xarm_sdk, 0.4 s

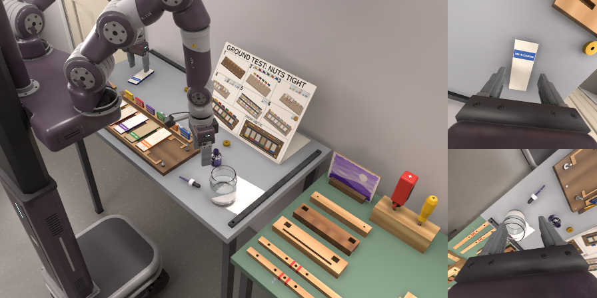R 242 -408 1003, 0 0 -100, 43 90 0, 66. L 523 296 876, -1 0 -100, -26 97 0, 68. Base. Camera -353 -1056 1828, 54 50 -68, 70 -72 2
right.set_servo_cartesian([242.2, -407.6, 1003.2, 180.0, -0.1, 154.8])
right.set_gripper_position(596)
left.set_servo_cartesian([522.6, 296.0, 875.8, -180.0, -0.6, -164.9])
left.set_gripper_position(617)
base.move(0.0, 0.0, 0.0)

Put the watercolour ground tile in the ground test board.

right.set_servo_cartesian([242.1, -407.8, 1003.1, 179.9, -0.1, 154.8])
left.set_servo_cartesian([523.3, 296.5, 871.9, -180.1, -0.2, -165.1])
